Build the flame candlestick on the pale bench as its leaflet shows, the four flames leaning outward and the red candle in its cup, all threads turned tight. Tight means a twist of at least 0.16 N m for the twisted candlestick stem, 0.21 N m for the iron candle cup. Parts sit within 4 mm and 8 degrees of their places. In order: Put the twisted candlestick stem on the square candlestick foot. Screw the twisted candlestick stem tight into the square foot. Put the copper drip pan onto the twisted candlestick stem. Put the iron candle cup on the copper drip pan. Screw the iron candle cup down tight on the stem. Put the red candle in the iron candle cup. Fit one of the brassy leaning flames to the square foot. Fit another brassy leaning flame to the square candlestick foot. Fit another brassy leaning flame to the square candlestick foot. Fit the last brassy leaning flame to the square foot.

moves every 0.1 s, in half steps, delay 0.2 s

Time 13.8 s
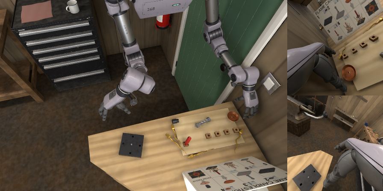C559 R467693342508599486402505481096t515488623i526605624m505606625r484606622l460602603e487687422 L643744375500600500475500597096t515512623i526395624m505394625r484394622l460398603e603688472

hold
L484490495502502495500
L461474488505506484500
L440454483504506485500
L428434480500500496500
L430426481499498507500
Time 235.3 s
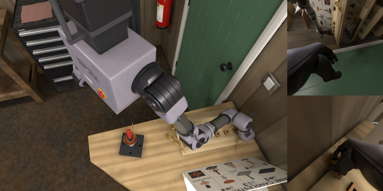C559 R650769351511586549561533428009t515530624i522563625m505544574r489540566l473538559e554700318 L517734463570553547444501583033t515477624i523430625m505430625r489460566l473462559e413705406

R500502500
hold
hold
R499502498t500501500i500501500
R499504498t500504500i500497500
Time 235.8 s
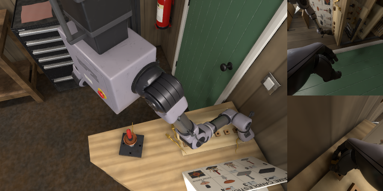C559 R650770351511586549561533428009t515530624i522563625m505544574r489540566l473538559e554700318 L517734463570553547444501583033t515477624i523430625m505430625r489460566l473462559e413705406

Rt500505500
Rt500505500i500496500
Rt500504500i500496500
R499500498t500504500i500496500
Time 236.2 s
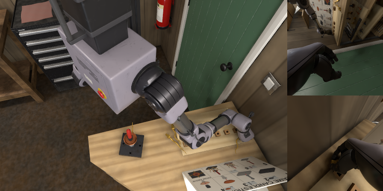C559 R650771351511586549561533428003t515534624i522560625m505544574r489540566l473538559e554700318 L517734463570553547444501583033t515477624i523430625m505430625r489460566l473462559e413705406

R500498496501502502500i500496500
R501496493501506502500t501505498i500496498m500500499
R503496487500508500500t501511496i499490496m500500497r500500497l500500498
R504498482498510501500t502516494i499485493
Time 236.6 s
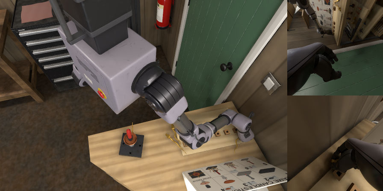C559 R650770350511586550560534427000t515536625i521558626m505544574r489540566l473538559e554700318 L517734463570553547444501583033t515477624i523430625m505430625r489460566l473462559e413705406

R504498478498514501500m500500497r500500497l500500497
R504498476499516498500i499485494m500500497r500500497
R500502478500514500500m500500497l500500498
R496502479500512500500t504514495m500500497r500500497l500500498
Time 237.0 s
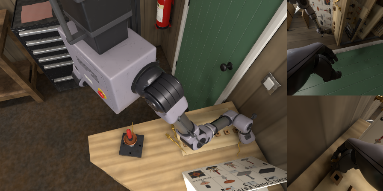C559 R651770346516586548552533422000t513538623i521557625m505544570r489540562l473538556e554699317 L517734463570553547444501583033t515477624i523430625m505430625r489460566l473462559e413705406

R497502486500510500500m500500497r500501497l500500498
R496504488500506500500
Rm500500497r500501497l500501498
hold
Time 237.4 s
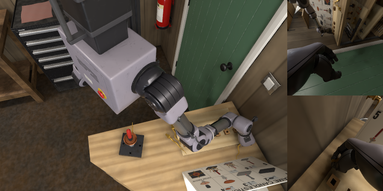C559 R651771342520586546546534418000t513538623i521556625m505544566r488541558l473538554e554699315 L517734463570553547444501583033t515477624i523430625m505430625r489460566l473462559e413705406

hold
Rt502507498i499493497
Rt499500500i500499500m500500501r500500501l500499501
Rt500499500i500501500
